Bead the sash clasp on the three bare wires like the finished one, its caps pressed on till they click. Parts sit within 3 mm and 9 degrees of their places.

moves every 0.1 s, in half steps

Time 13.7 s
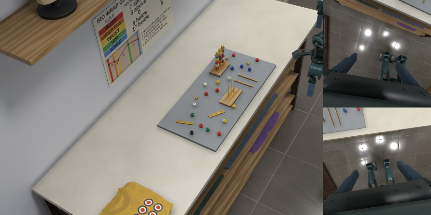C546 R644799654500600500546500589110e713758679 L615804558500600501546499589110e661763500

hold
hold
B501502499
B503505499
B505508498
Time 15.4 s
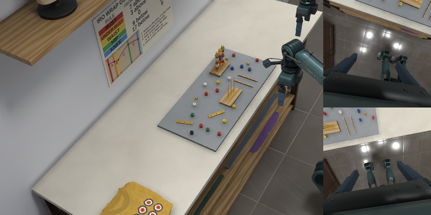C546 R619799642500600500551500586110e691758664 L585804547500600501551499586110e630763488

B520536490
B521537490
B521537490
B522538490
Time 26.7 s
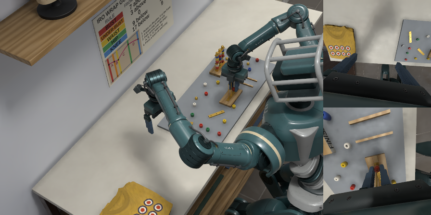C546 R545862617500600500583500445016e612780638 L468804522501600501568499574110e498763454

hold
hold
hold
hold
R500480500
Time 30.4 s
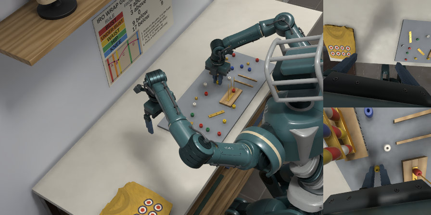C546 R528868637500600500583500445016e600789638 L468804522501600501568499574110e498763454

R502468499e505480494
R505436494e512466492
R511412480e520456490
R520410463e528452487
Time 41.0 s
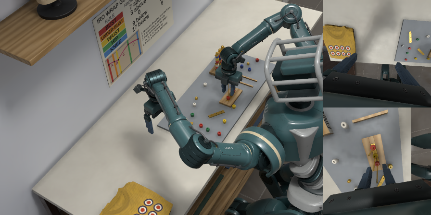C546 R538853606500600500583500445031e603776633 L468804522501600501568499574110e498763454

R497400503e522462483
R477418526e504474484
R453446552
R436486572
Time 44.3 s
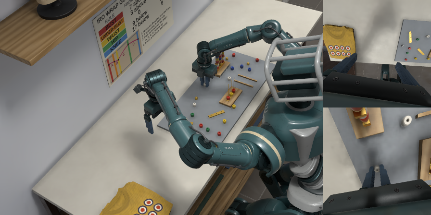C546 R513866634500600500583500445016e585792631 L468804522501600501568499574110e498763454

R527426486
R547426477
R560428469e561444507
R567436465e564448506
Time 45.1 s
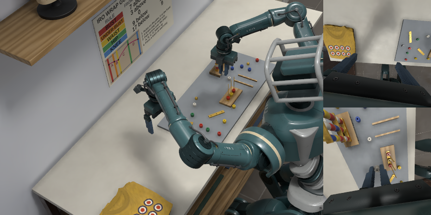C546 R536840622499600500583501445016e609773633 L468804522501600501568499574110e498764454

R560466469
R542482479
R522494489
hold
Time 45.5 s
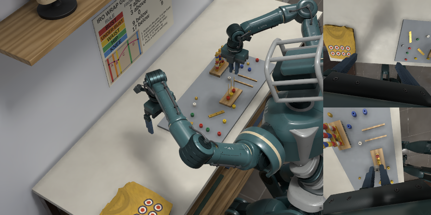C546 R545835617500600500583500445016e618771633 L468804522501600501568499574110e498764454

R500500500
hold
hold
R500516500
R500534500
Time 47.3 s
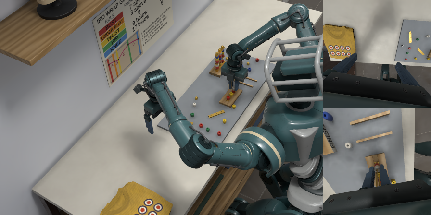C546 R545861617500600500583500445016e613780637 L468804522501600501568499574110e498764454

hold
hold
hold
hold
R500482500
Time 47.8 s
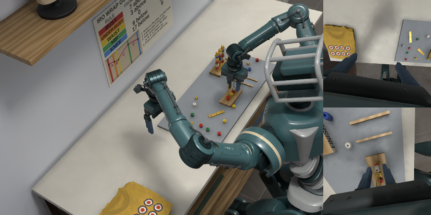C546 R545861617500600500583500445031e613780637 L468804522501600501568499574110e498764454

R500450500
R500418500
R500400500e520462483
R493408477
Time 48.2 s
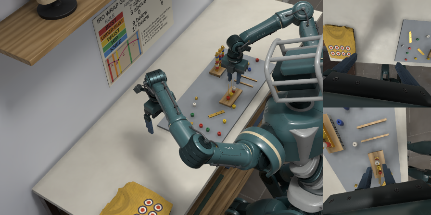C546 R545846617500600500583500445031e616775635 L468804522501600501568499573110e498763454

R479440437
R468474407
R462494395e431472460
R464506394e428474457
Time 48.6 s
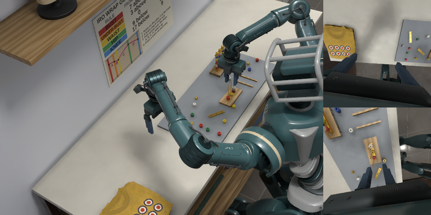C546 R539838601500600500583500445031e607768629 L468804522501600501568499574110e498763454

R464514394e425482454
R464520394e425490452
R462526395e423494446
R463532400
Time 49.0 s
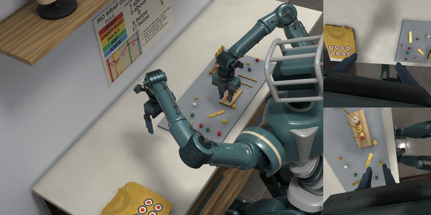C546 R531842579500600500583500445031e591765618 L468804522501600501568499574110e498763454

R466540402
R468554409
R471568419
R478570442
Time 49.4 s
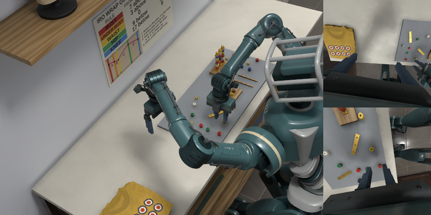C546 R525850562500600500583500445031e576768607 L468804522501600501568499574110e498763454

R488562466e462522472
R496544487e481514485
Re493506496
R500504500
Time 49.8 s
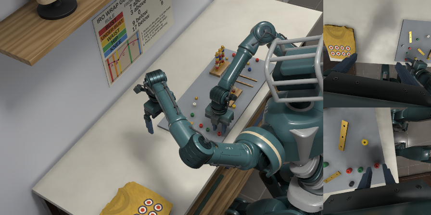C546 R523862556500600500583500445031e570772602 L468804522501600501568499574110e498763454

hold
hold
hold
R501518502
R501534502
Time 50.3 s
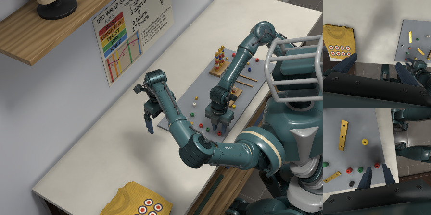C546 R523863556500600500583500445031e570772603 L468804522501600501568499574110e498763454

R500532500
R500518500
R500508500
hold
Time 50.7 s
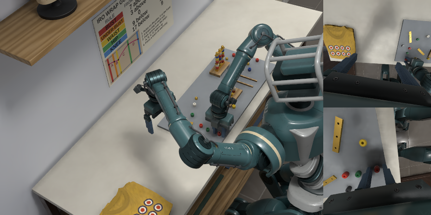C546 R523868556500600500583500445031e568774602 L468804522501600501568499574110e498763454

hold
R500500500500502500469
hold
R498500501500500500500
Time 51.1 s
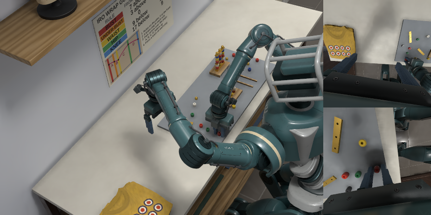C546 R523868556500600500583500444019e568774602 L468804522501600501568499574110e498763454

hold
hold
hold
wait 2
R503466503
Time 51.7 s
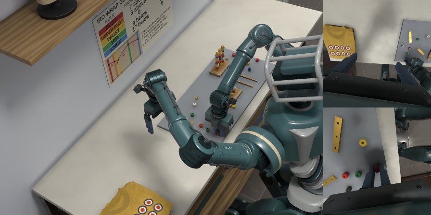C546 R523867556500600500583500444016e568775602 L468804522501600501568499574110e498763454

R505434511
R511418536
R519424563e562466546
R528432584e573472555
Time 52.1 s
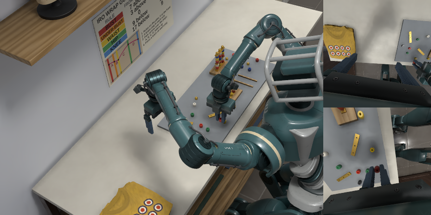C546 R526851565500600500583500444016e577768608 L468804522501600501568499574110e498763454

R530442593e576480558
R532452597e576490556
R531456601e577496554
R533462601e575502548
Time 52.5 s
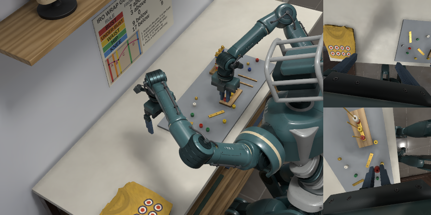C546 R533841585500600500583500444016e593765620 L468804522501600501568499574110e498764454

R534464605e575506546
R533470603e570510539
R531474601e565512535
R525484582e549514525
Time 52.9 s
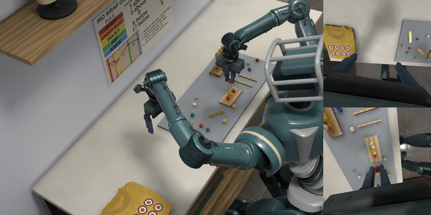C546 R540835606500600500583500444016e608767629 L468804522501600501568499574110e498763454

R520494559e534510517
R509498531
hold
R500500500
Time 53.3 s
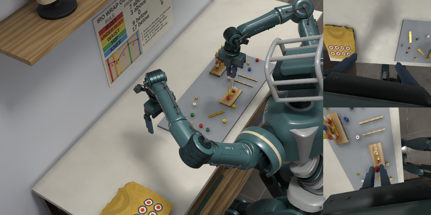C546 R542835612500600500583500444016e613769631 L468804522501600501568499574110e498763454

hold
hold
hold
R500518500
R500534500
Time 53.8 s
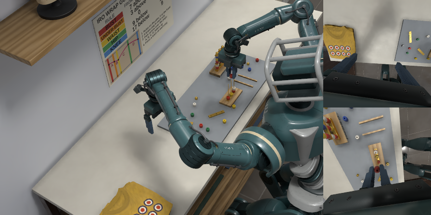C546 R542837612500600500583500444016e613769631 L468804522501600501568499574110e498763454

R500536500
R498532499
R499546498
R500566500
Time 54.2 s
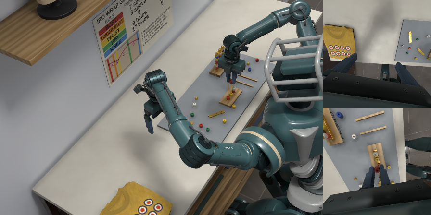C546 R542846612500600500583500444016e611772633 L468804522501600501568499574110e498763454

R501580502
R500578500e481524508
R500558500
R500532500
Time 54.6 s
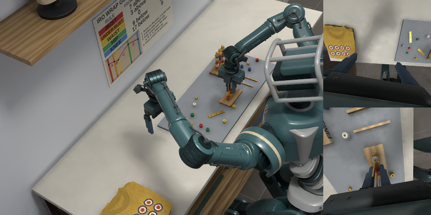C546 R541860612500600500583500444016e608777635 L468804522501600501568499574110e498764454

hold
R500504500
hold
hold
R500500500500500500515
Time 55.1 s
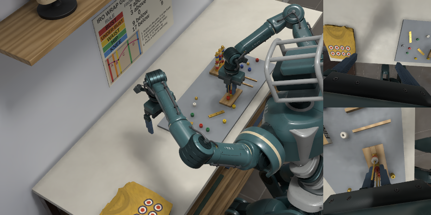C546 R542861612500600500583500444016e607778635 L468804522501600501568499574110e498764454

hold
hold
hold
R500484500
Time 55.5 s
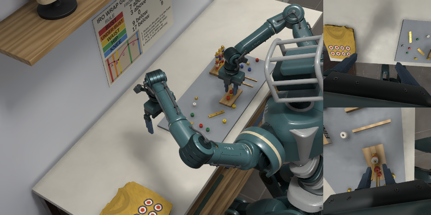C546 R542861612500600500583500444031e607778635 L468804522501600501568499574110e498763454

R500454500
R500424500
R500406500
R486410496e506464479
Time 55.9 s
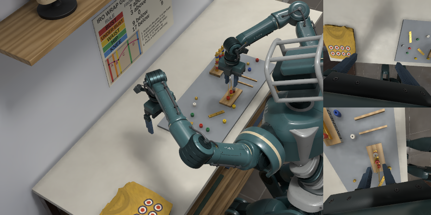C546 R542847612500600500583500444031e611774634 L468804522501600501568499574110e498763454

R461424489
R434456482
R412490479
R404520479
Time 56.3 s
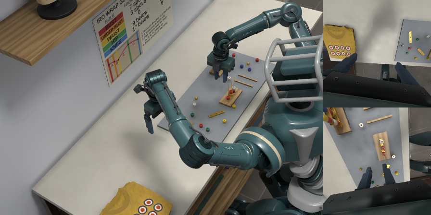C546 R527838608500600500583500444031e601770628 L468804522500600501568499574110e498763454

R401534478
R408544478
R412554479
R419566481e422544463
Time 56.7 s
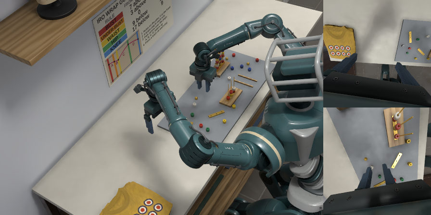C546 R508847604501600500583499444031e582777621 L468804522500600501568499574110e498763454

R428574484e431548465
R448572489
R471562494
R487542500
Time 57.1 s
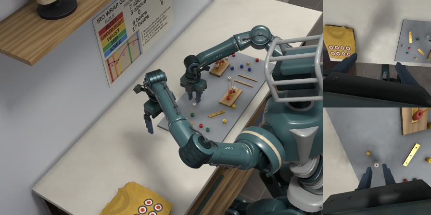C546 R499861602501600500583499444031e570787616 L468804522501600501568499574110e498763454

R496520501
hold
hold
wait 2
R500518500
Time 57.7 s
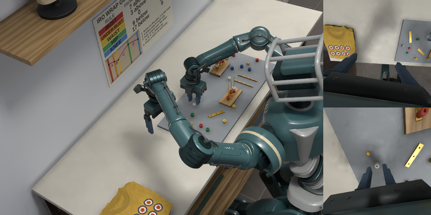C546 R499862602500600500583500444031e570788616 L468804522501600501568499574110e498763454

R500534500
R500534500
R498518501
R500508500
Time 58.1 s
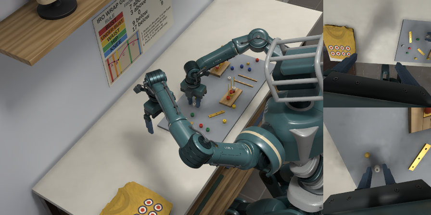C546 R498868602500600500583500444031e569791616 L468804522501600501568499574110e498763454

hold
hold
R500500500500500500469
hold
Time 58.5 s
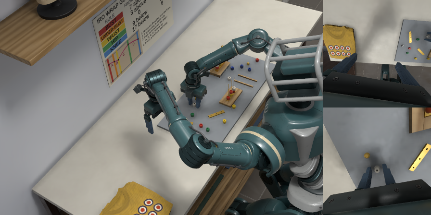C546 R498868602500600500583500444029e569791616 L468804522501600501568499574110e498763454

hold
hold
hold
hold
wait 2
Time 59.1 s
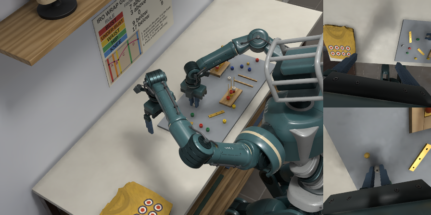C546 R498868602500600500583500444016e569791616 L468804522501600501568499574110e498763454

R502470501
R511442501
R535424504
R559426507
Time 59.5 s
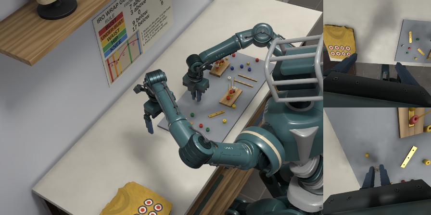C546 R503857602500600500583500444016e573785618 L468804522501600501568499574110e498763454

R574430511e570440531
R580438509e575444527
R585442510e580452528
R586446509e582460527
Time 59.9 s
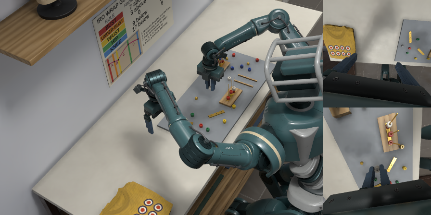C546 R520843604499600500583501444016e588774624 L468804522501600501568499574110e498763454

R587450511e583466525
R585456510e582472521
R571468508
R550482506
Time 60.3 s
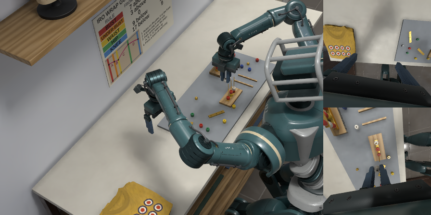C546 R536835606499600500583500444016e605768628 L468804522501600501568499574110e498763454

R526494503
hold
hold
R500500500
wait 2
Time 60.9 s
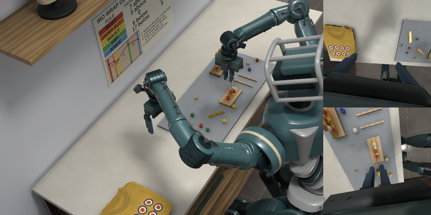C546 R538835606500600500583500444016e608768629 L468804522501600501568499574110e498763454

R500518500
R500534500
R501536502
R501532502
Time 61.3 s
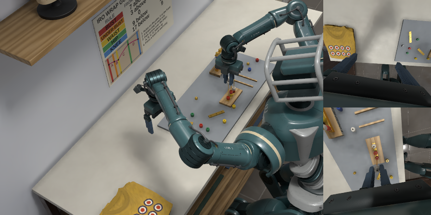C546 R538841606500600500583500444016e607769630 L468804522501600501568499574110e498763454

R500546500
R498566501e483518505
R500580500
R500576500
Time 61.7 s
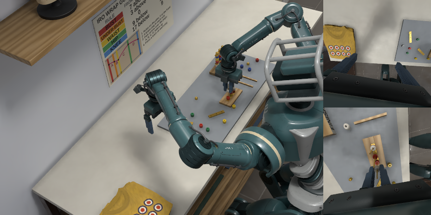C546 R538855606500600500583500444016e604773632 L468804522501600501568499574110e498763454

R500558500
R500532500
R500514500
hold
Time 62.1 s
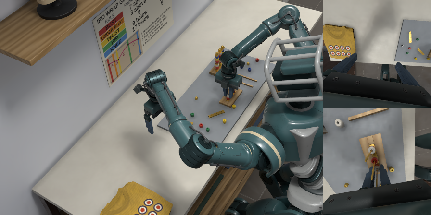C546 R538861606500600500583500444016e602777633 L468804522501600501568499574110e498763454

hold
R500500500500500500512
hold
hold
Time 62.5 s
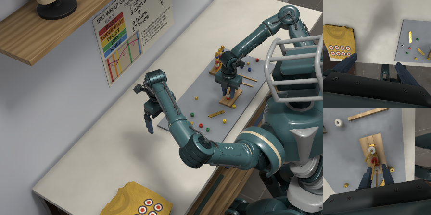C546 R538861606500600500583500444028e602777633 L468804522501600501568499574110e498763454

hold
R500494500
R500468500
R500438500
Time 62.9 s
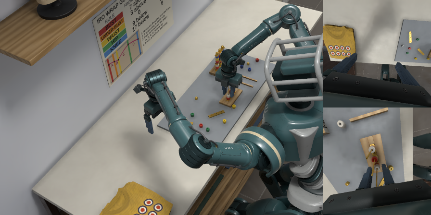C546 R538857606500600500583500444028e602776633 L468804522501600501568499574110e498763454

R500412500e523464487
R497406497500502500500e520462483
R486442481500514500500e496472478
R472486464500526500500e467484474
